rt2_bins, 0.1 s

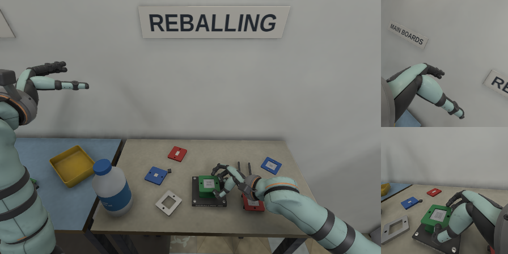R 412 -119 52, 10 77 -63, 99 -13 0, 33, tips 13 9 92, 13 71 94, 5 38 52. L 507 196 373, 69 -70 -19, -73 -67 -17, 81, tips 13 10 103, 18 -89 104, 3 -89 105. Base. Camera 93 -20 550, 76 -8 -64, -11 -99 0

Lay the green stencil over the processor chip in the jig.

0 128 128 127 126 126 124 201 128 128 128 128 128 128 128 128 128 128 128 128 128 128 128 0 128 128 128 128 128 128 128 128 128 128 128 128
